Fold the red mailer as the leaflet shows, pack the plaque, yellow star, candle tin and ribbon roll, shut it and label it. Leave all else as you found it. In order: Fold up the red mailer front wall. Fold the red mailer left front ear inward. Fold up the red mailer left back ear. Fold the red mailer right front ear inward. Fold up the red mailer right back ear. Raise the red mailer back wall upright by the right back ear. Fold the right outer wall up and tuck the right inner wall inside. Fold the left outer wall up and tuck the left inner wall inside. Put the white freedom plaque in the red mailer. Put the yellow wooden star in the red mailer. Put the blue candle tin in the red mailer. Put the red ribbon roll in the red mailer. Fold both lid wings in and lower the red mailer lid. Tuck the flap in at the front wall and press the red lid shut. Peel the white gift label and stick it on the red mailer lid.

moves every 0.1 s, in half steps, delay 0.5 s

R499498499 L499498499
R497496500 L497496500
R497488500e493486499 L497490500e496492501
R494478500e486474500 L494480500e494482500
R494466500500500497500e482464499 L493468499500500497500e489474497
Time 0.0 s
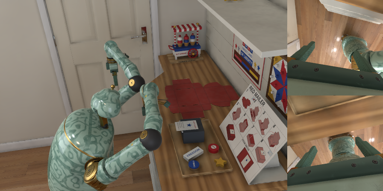C532 R491742556501600500512499401110e489702485 L437723652500600499511499401110e472698597

R496460499e479458499 L496460499e484468496
R497454500e476454499 L497454500e482462493
R497446500e473448502 L496446499e477454492
R497446500e473450502 L496448499e479456490
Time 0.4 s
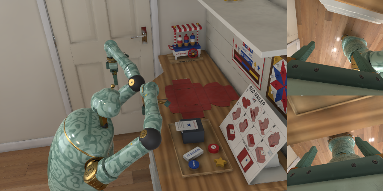C532 R491741556500600500512499401110e488701485 L437721652500600499511499401110e472698597

R497458500e479456502 L497458500e484464493
R500464500e482460502 L500464500e486466495
R500458500e480458500 L500460500e484464493
R497454500e479456502 L497456500e483460495
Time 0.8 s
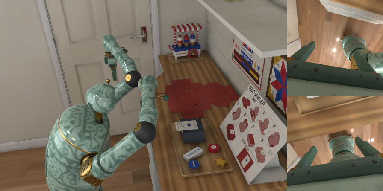C532 R490731556502600499512499401110e483692485 L436712652501600499511499401110e468690597

R497454500e479456502 L497454500e482460493
R499458501e482458502 L500458500e483462495
R500458500e480456503 L500458500e483462495
R499458499e482458502 L499458499e486462495
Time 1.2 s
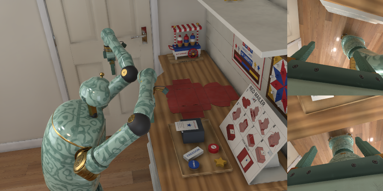C532 R490722556501600499512499401110e478682486 L436703652501600499511499401110e464682595

R497456500e480456503 L499456499e483460495
R500458500e480458503 L499458499e486462495
R500458500e482458504 L500458500e483460495
R500460500e483460503 L500460500e484462496
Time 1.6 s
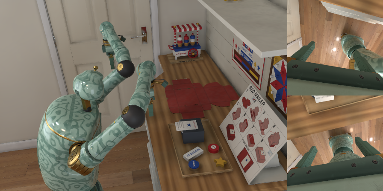C532 R489713556501600499512499401110e474672486 L436693652501600499512499401110e461673594

R500460500e483460503 L499458499e484462496
R500458500e482460504 L500458500e484462496
R499460501e484460504 L500460500e486462497
R499460501e484460504 L500460500e487462496
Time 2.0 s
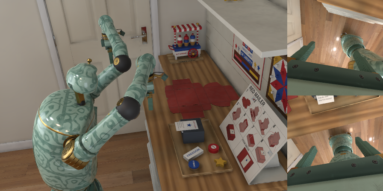C532 R490703556502600499512499401110e470663487 L436684652501600499512499401110e457665593

R500456500e483456506 L500456500e484458496
R500456500501500501500e483456506 L500454500e484458496
R500456500e483458506 L500456500e486460497
R501460499e485460507 L501458499e486462497
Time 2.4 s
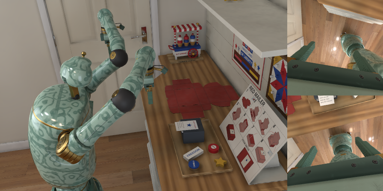C532 R490695556502600499512499401110e466654489 L436675652501600499511499401110e454656592

R500466500e489464506 L503464500e489466497
R500472500e493468504 L501472501500500500500e494470497
R501480499e494476503 L500482500e497480497
R503492500500500500500e497488503 L501492499
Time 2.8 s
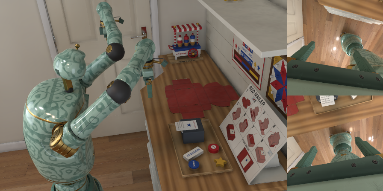C532 R490686556501600500512500401110e462645490 L436666652501600499512499401110e451648591

L503496500500500503500
hold
L497498500500500500500
hold
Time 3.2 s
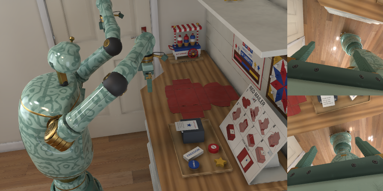C532 R490679556501600500512500401110e460637491 L437659652501600499511499401110e449640591

hold
E488506
E463521
E429540
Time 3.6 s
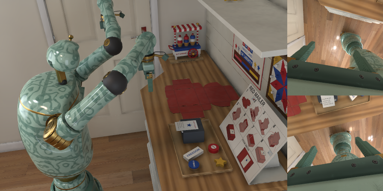C532 R491679556501600500512500401110e460636492 L437659653499600499511499401110e449639590

E398557
E379567
E378568
E395559
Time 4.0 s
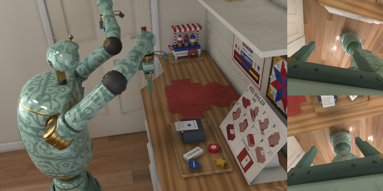C532 R491679556501600500512500401110e459636492 L437659652500600499511499401110e449639590

E427541
hold
hold
hold
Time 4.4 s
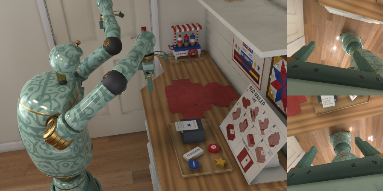C532 R491679556501600500512500401110e459636492 L437659652500600499511499401110e449639590

hold
hold
hold
R498500500500504504500 L502498502506502500500
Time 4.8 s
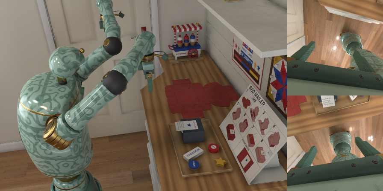C532 R491679556501600500512500401110e459636492 L437659652500600499511499401110e449639590

R492500500502524528500 L518494520532514506500
R486500500504544552500 L538490538562526513500
R486498500503554564500 L552488546576532515500
R486496502503556566500 L552484548578532515500
R484492504505556566500 L548480548580532515500
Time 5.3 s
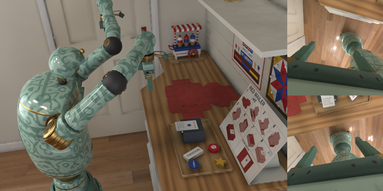C532 R491679556501600500511500401110e459636492 L437659653500600500511500401110e449639590

R486490506505556566500 L548478546580532517500
R492490504503554566500 L554476542578532517500
R494488504503554566500 L554476542578532515500
R494488506503554564500 L554474540580534515500
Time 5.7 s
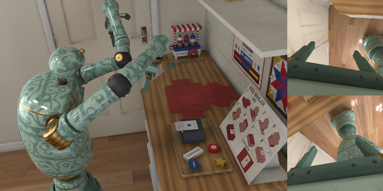C532 R488679556465593508479500402110e462641496 L445657661496590543492543410110e458658591

R496486506503554564500 L552472536578534515500
R498486506505556564500 L552472534578534515500
R502486506505556564500e503558396 L552472532578532515500e350562697
R504486506505556564500e493552398 L552472530578532515500e326528680
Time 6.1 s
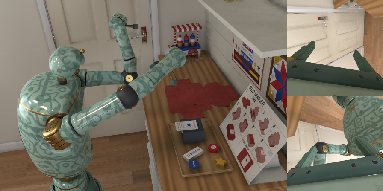C532 R486677557433567532444484419110e469652492 L456652670502551586467582453110e463690602

R506488506503556564500e485550402 L550472526578534515500e321500646
R508490504505556566500e477546406 L552472522578536513500e325480612
R510492504505558566500 L552470518578536513500e339460585
R512494504503558566500 L552470514580536513500
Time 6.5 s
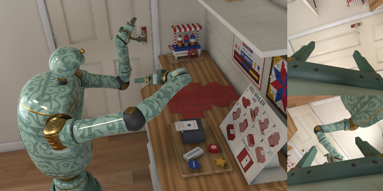C532 R485675559430532564430455445110e475666475 L469646677522496597452586515110e448716635

R512496500503552560500 L546474510574534513500
R508500498504532536500 L530486506546522510500
R504502498502514514500 L510492504518508504500
R500500500
